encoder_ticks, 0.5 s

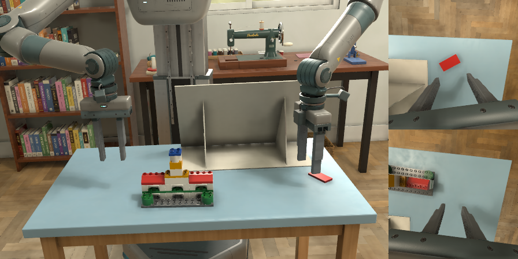R joints 62 26 -91 100 -118 81 70, 534 -77 109, 1 0 -100, 13 -99 0, 46. L joints 64 69 -109 106 65 -52 -23, 433 465 57, 0 0 -100, 94 35 0, 77. Torso joints 845. Base. Camera 1476 335 557, -92 -17 -36, -17 98 -5
2756,2339,1010,3187,707,2974,2839,46,2780,2838,811,3249,2791,1452,1785,77,845,0,0,2048

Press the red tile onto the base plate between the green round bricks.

2745,2368,1005,3238,697,2981,2862,46,2739,2891,832,3233,2805,1487,1944,77,845,0,0,2048
